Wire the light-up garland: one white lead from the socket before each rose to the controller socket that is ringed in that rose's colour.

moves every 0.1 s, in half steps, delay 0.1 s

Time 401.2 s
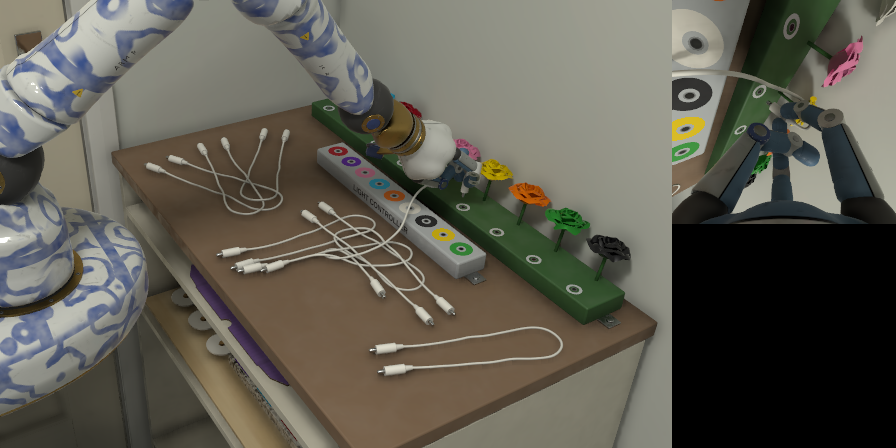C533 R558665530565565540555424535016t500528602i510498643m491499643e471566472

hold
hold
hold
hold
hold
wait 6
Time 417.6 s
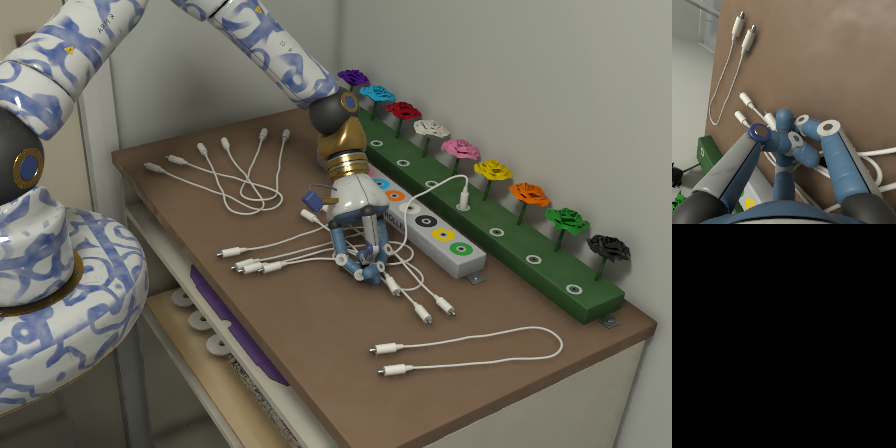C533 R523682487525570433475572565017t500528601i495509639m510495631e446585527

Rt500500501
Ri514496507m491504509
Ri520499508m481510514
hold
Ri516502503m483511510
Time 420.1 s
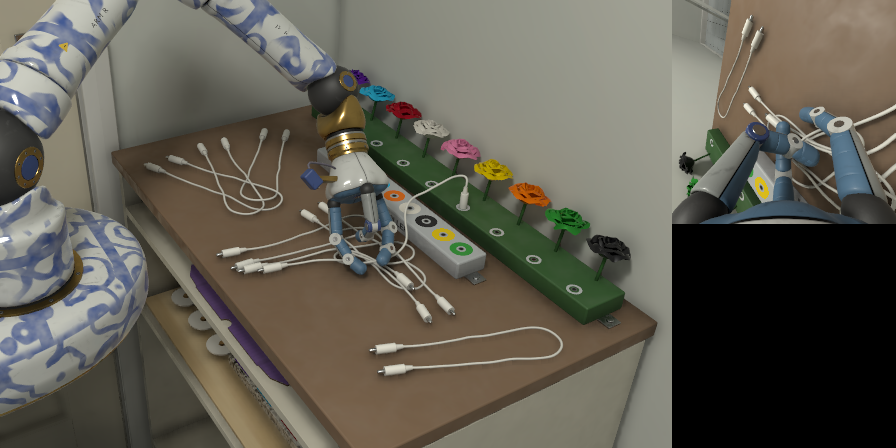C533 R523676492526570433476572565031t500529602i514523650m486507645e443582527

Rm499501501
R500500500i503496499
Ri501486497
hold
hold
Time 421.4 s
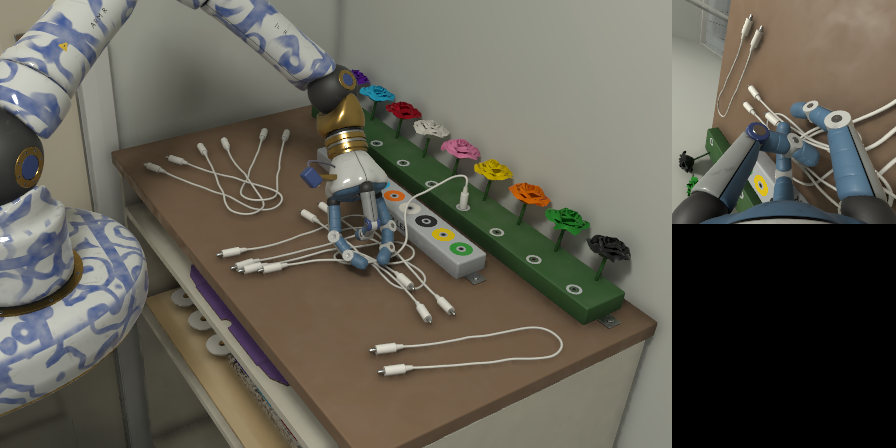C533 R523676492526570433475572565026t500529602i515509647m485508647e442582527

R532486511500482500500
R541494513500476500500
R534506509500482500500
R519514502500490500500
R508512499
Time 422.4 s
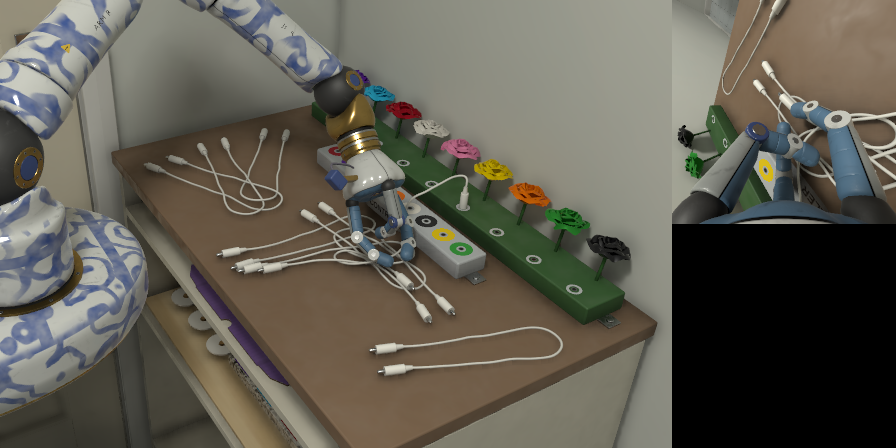C533 R532676494536569437465572560026t500529602i515509647m485508647e444583527

R511500480
R514502473500496500500
R514508473
R512516476500496500500
R511524480
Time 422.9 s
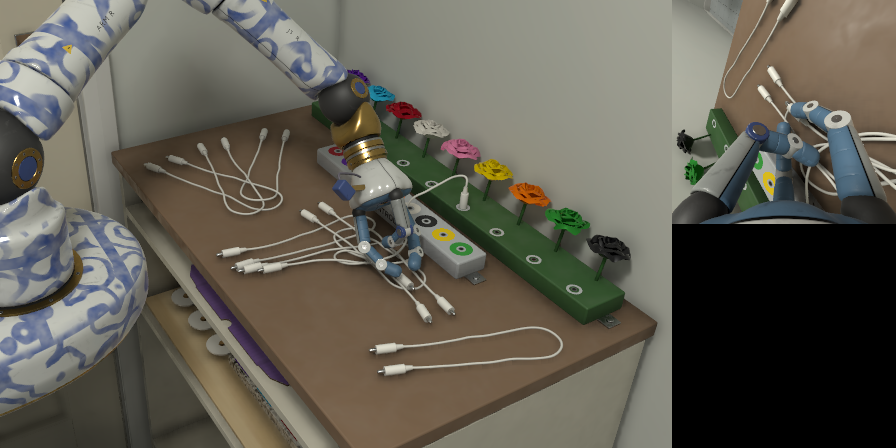C533 R534677489537569439464572559026t500529602i515509647m485508647e447582525

R506524489
R501518496
R497508503
R494504508
R493502512
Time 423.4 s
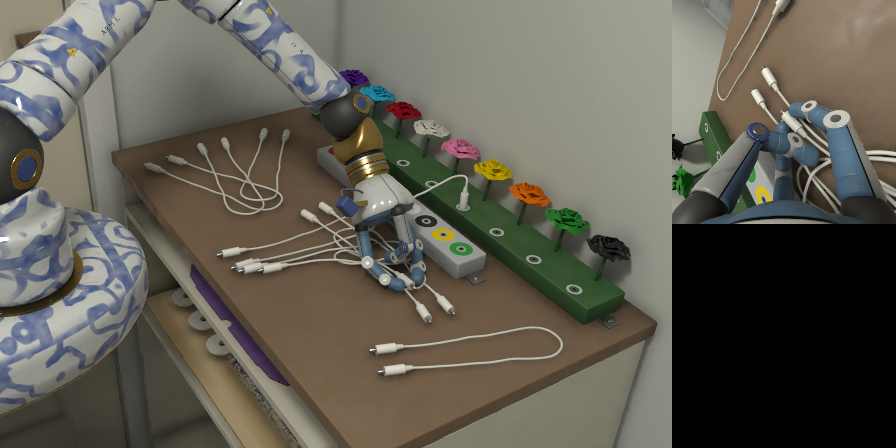C533 R535681487538570439463572559025t500529602i514507646m485508647e449585526

R491502514
R495502509
R497504503
R500504500m500503500
R500504500m500505501
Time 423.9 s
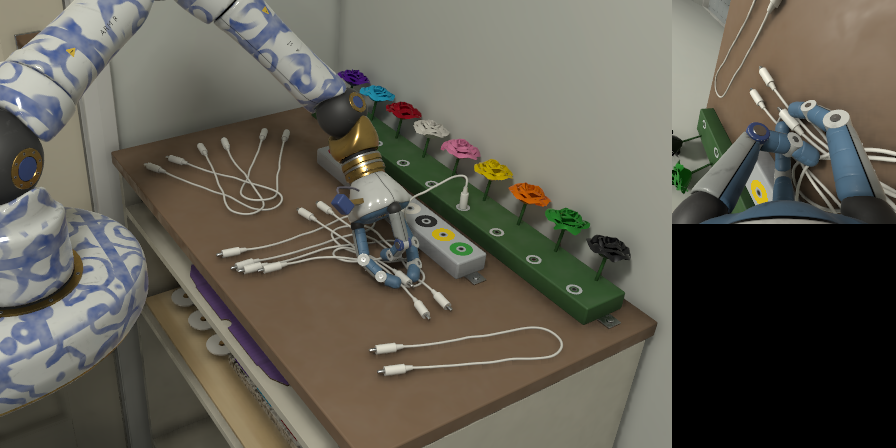C533 R534682489538570439463572559024t500528602i514506646m485506646e448585527

Rm500508502
Ri501505501m500511502
R500502500m500513503
R500494500i501503500m499515502
R499488502m499516502
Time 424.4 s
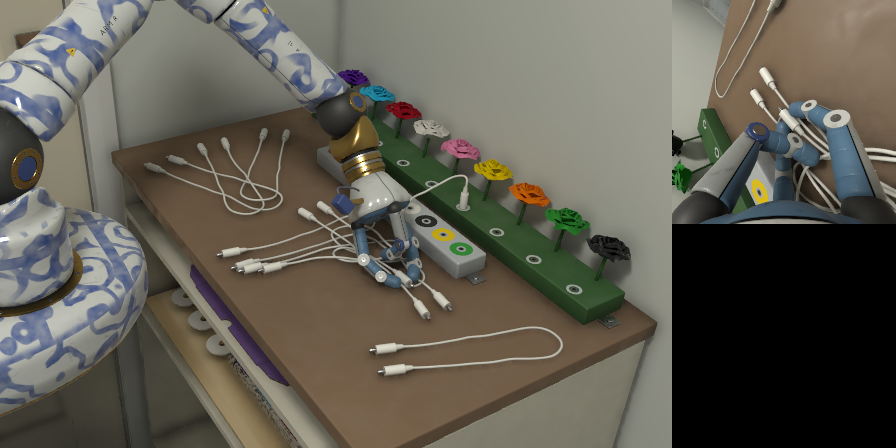C533 R534681489538569439463572559025t500528602i515507646m486508646e448585527

R497488507i500501500m498515502
R496494512m496508502
R497504510m494499502
R499512504m493491501
R502514501m493485499
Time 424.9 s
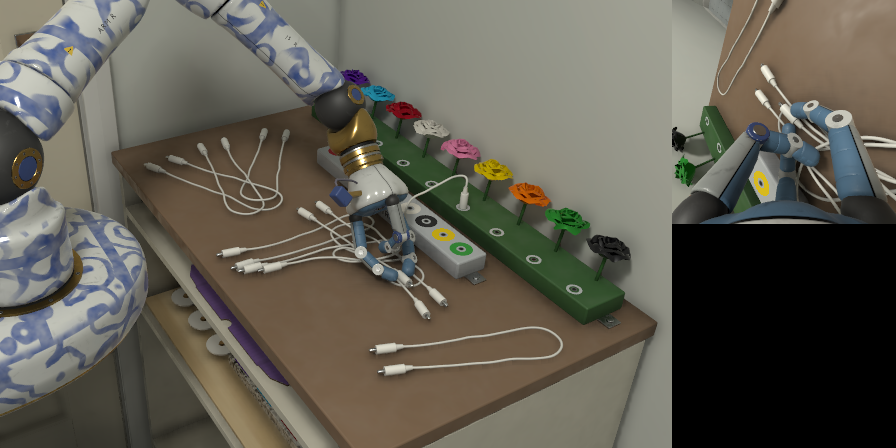C533 R533680491538570439463572559029t500529602i515509646m486516647e447584526

R501512498m495485498
Rm501494498
Rm505504500
Rm505508500
Rm504507500
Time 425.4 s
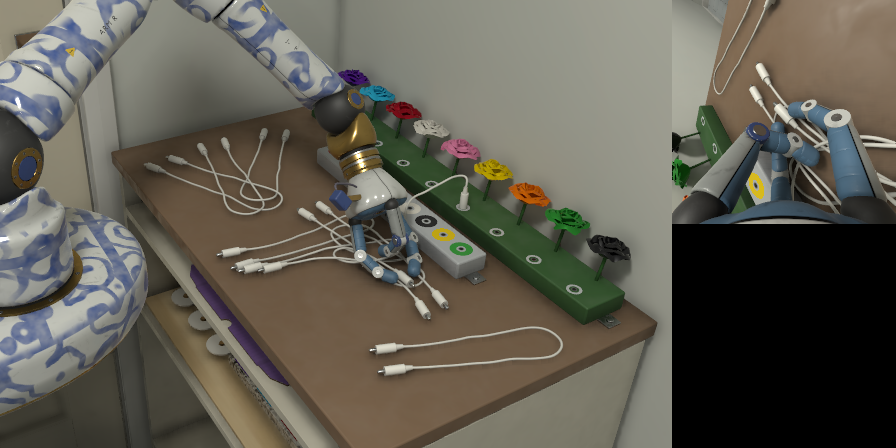C533 R533682492538570439463572559025t500528602i514506645m482503646e447585527

Rm502504500
hold
hold
Ri494499501m500502501
Ri482492491m506499501
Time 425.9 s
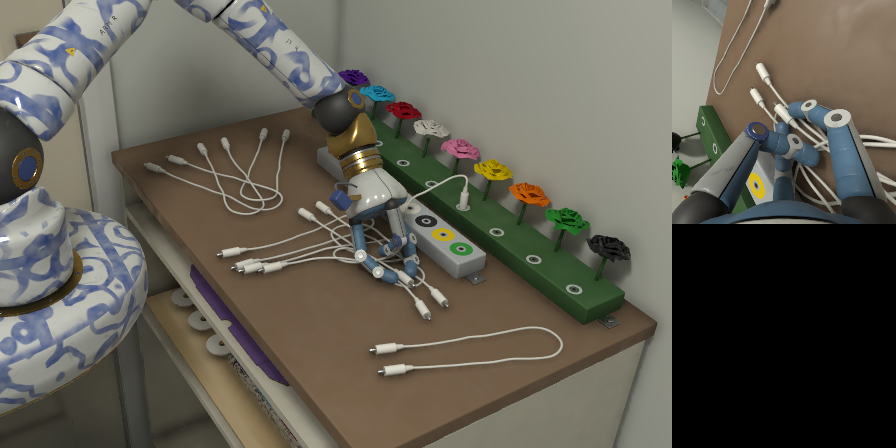C533 R533681491538570439463572559024t500529602i514506645m485507646e447585527

Ri482492490m519491489
Ri481492487m519492488
Ri479496486
Ri477501486
Rt500500499i480505489m518493489
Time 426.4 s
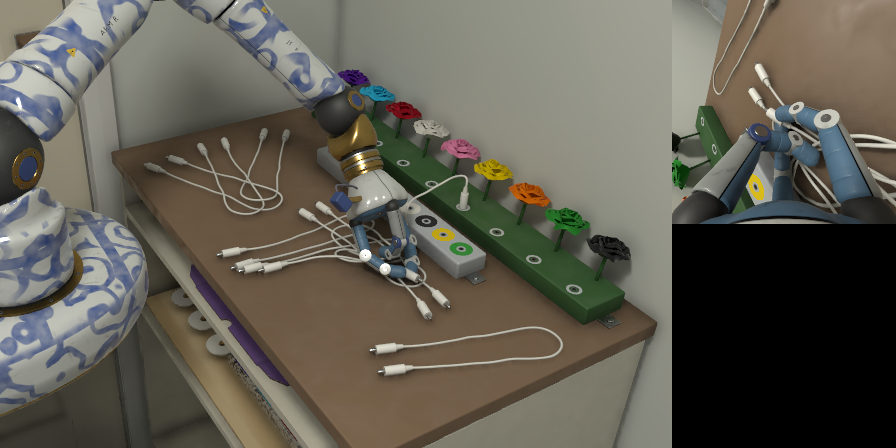C533 R533682491538570439463572559018t500528602i506495640m487504645e447586527

Ri483507492m519491488
Ri489511497m518490488
Ri501515507m513489491
hold
hold
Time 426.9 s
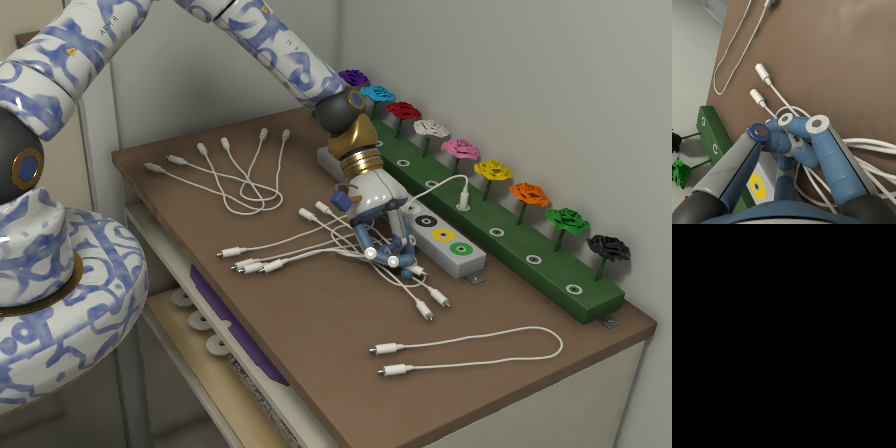C533 R533682491538570439463572559021t500529601i490490628m491508644e447585527

R500502500t500500501i509505510m492504499
Ri518510514m491505498
Ri518511514m491505498
Ri517514512m491506499
Ri518516509m494506502
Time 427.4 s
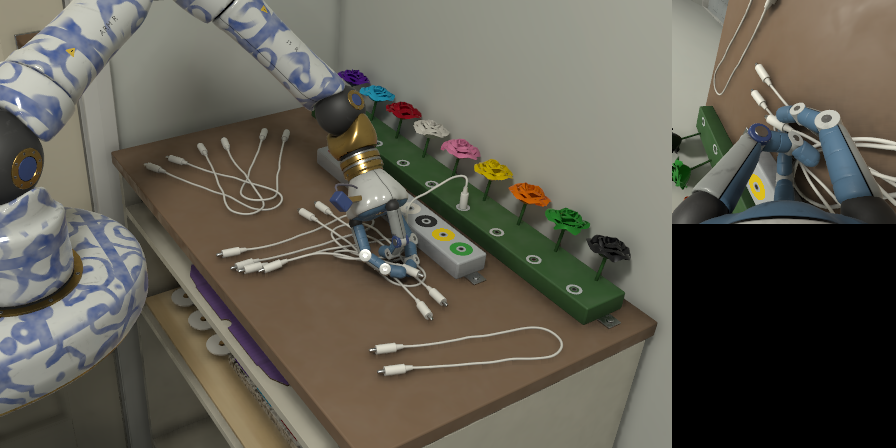C533 R533682491538570439463572559021t500528602i507498642m484510641e447585527

Rt500500499i515510507m497506505
Ri507503504m506502503
Ri503501502m512500501
Rt500500501i501501501m513500501
Rm512500500
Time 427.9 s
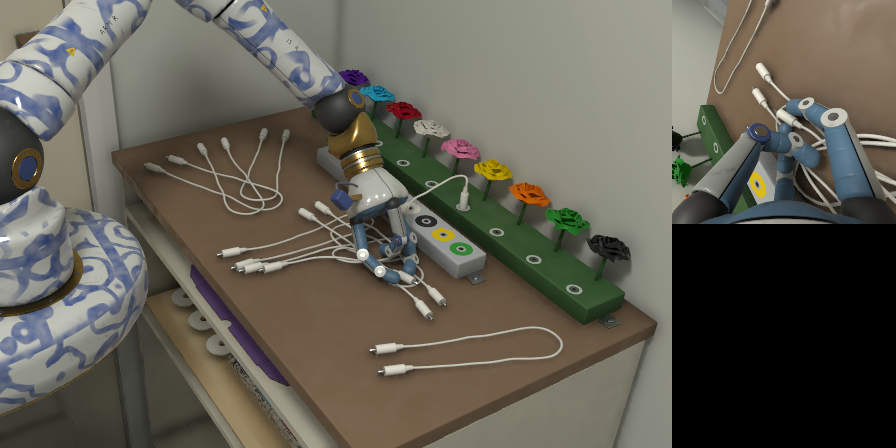C533 R534681492538570439463572559025t500529601i516502647m486510644e447585527

Rm505502501
Ri501503502m497503501
Ri502505503m489505500
Ri502507504m489503499
Rt500500499i504509504m489502498
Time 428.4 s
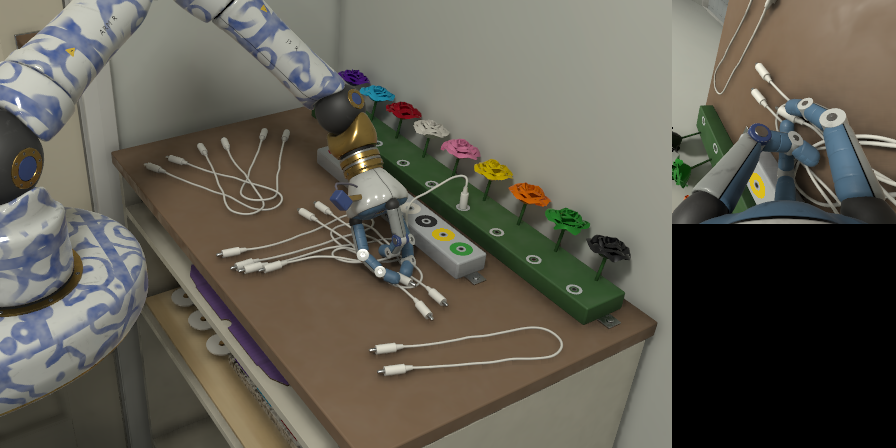C533 R533681492538570439463572559022t500529602i515502647m492509644e447585527

Ri503504502m491502500
R501494498i501504500m498500502
R500482497i501505499m502499503
R496474502m504498503e486486499
R491472508t500500501i500503499
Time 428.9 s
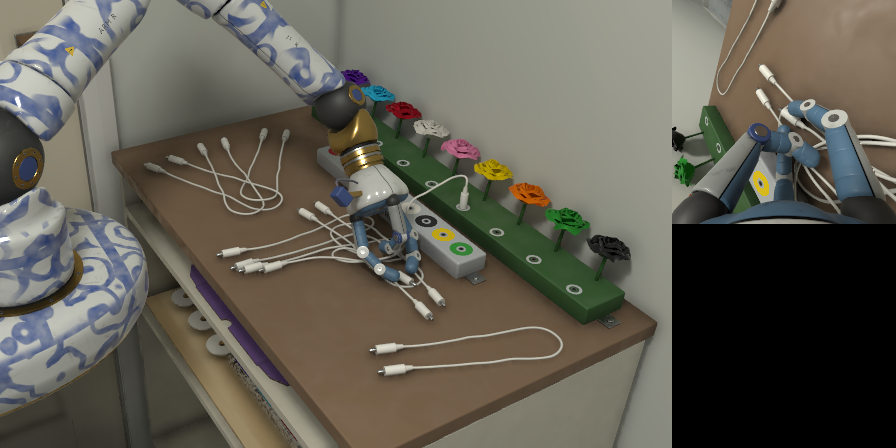C533 R533679491538570439463572559027t500529601i515506647m483510645e447584526

R487478513i500502500
R488484511
R491492508
Rm500500501
hold
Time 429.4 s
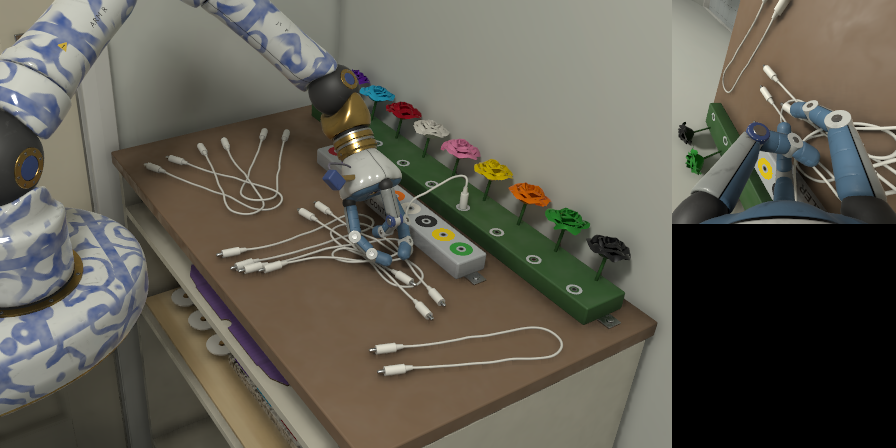C533 R531675494538570439463572559026t500529602i515508647m485509646e443581526

hold
Ri497499500m503498500
hold
hold
hold
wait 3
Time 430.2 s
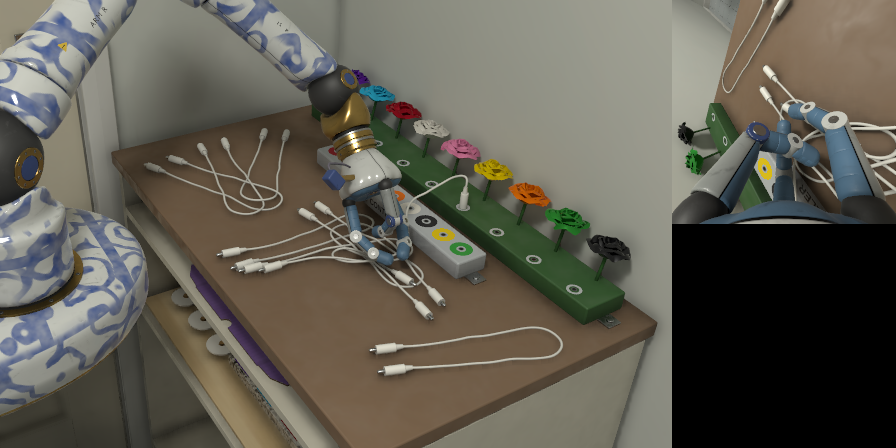C533 R531675494538570439463572559022t500529602i512507647m488507647e443581526

hold
hold
hold
R503500497500492500500
R505500494500484500500
R506500492503478500500
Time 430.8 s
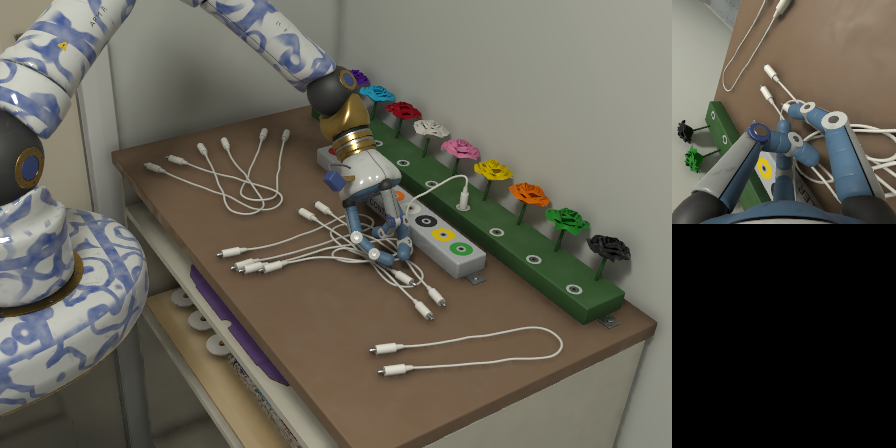C533 R531675493540570440461572558022t500529602i512507647m488507647e443581526

R506502492500476500500
R505506494500476500500
R504512495500480500500
R503522497500488500500
R500530500
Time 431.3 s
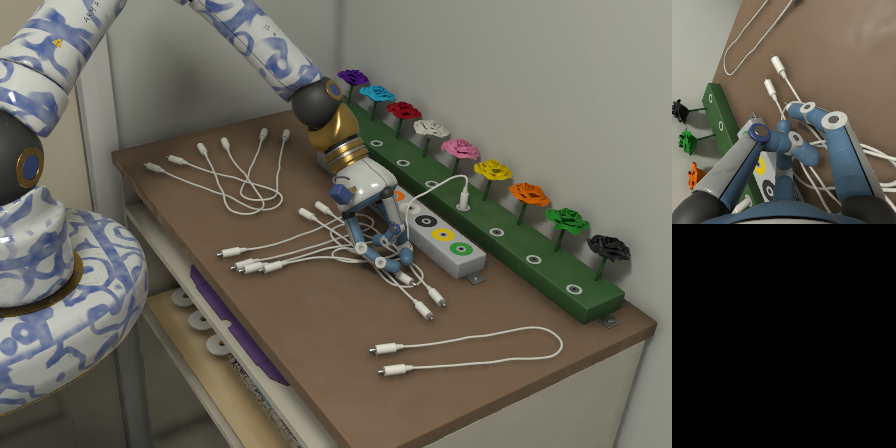C533 R533676492550570449451571550022t500529602i512507647m488507647e440578526

R499528502
R499520502
Ri499500500
R500506500i499503501m501501500
Ri499506502m502502500
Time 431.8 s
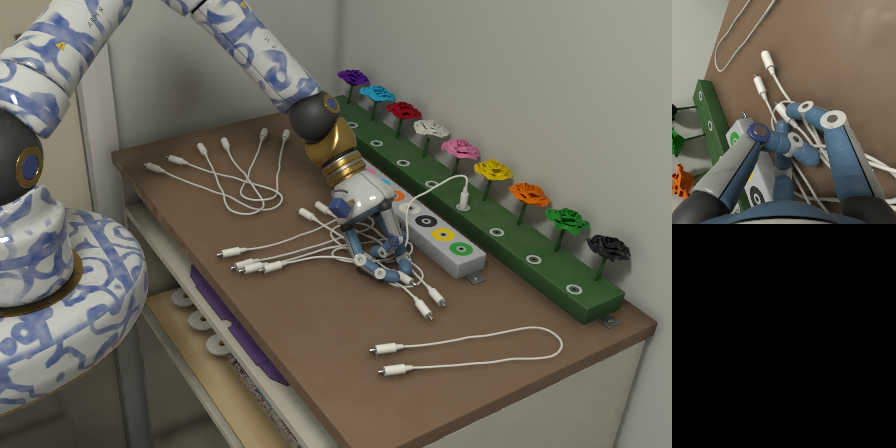C533 R532682492551570450450572549021t500529602i512504646m487505647e441582528

Ri499508502m503504500
Rt500500499i499511503m504505500
R501504498i500513503m504506500
Ri500515502m504507500
hold
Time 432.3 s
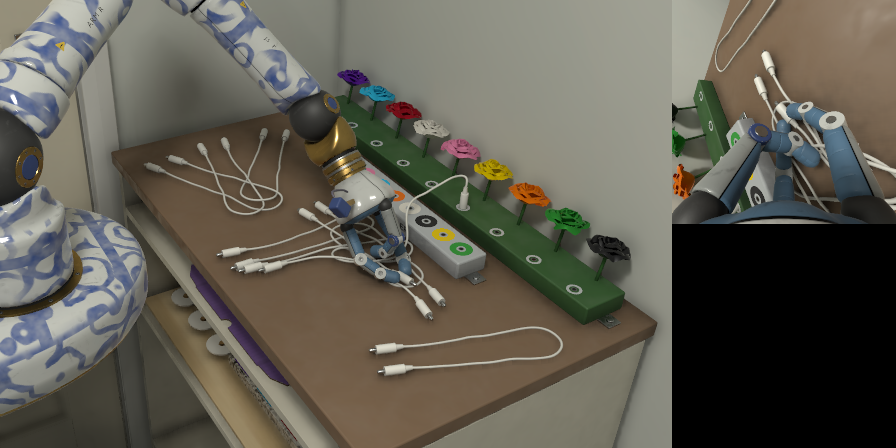C533 R532681492551570450450572549021t500529601i511506647m488507647e441582528

hold
Rt500500501i500501500m500499500
R500508500500500500500i485492490m515490490
Ri482491489m518489488
Ri484495491m517493490
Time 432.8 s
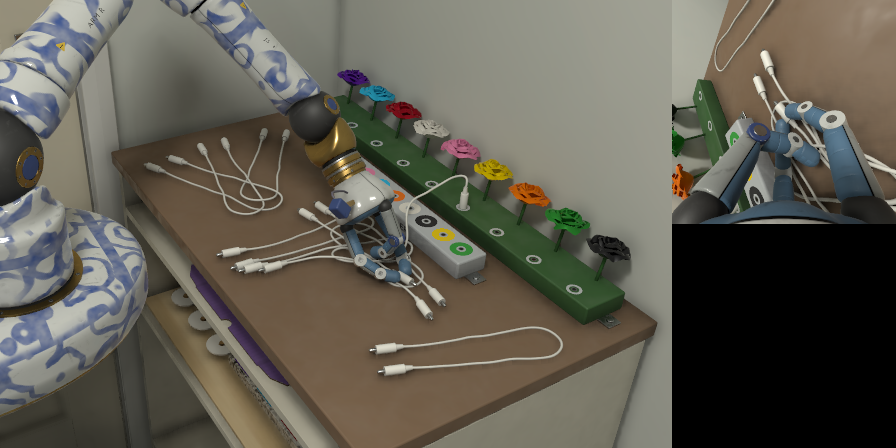C533 R532682492551570450450572549018t500529602i510502644m489503645e441582528

Ri486499493m515497492
Rt500500499i487501494m515499492
Rm515499493
hold
hold
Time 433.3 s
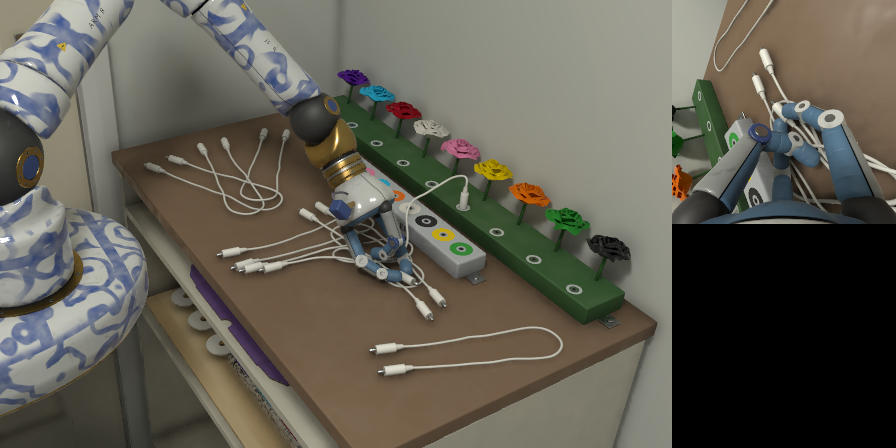C533 R533682492551570450450572549017t500529601i510500644m490501645e441583528

hold
hold
Rt500500501i483496489m517495489
Ri480495487m519494488
hold
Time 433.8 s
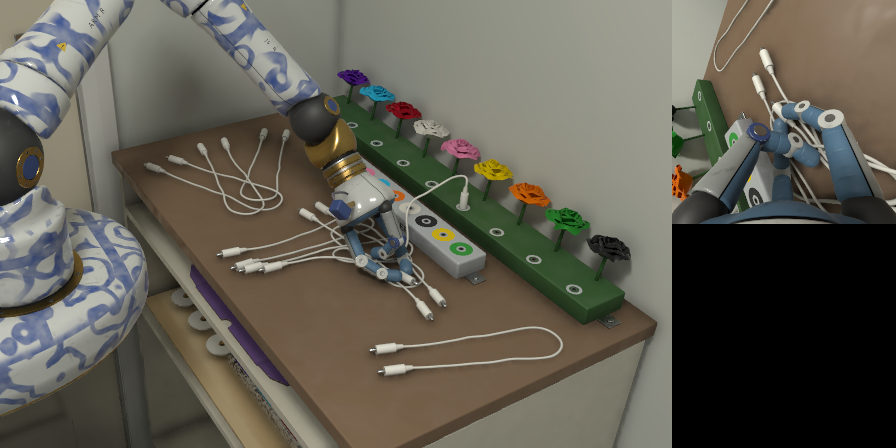C533 R533682492551570450450572549017t500529602i510499643m490500644e441583528

Ri481498489m518497489
Rt500500499
hold
Rm518498490
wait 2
R500474500504502498500
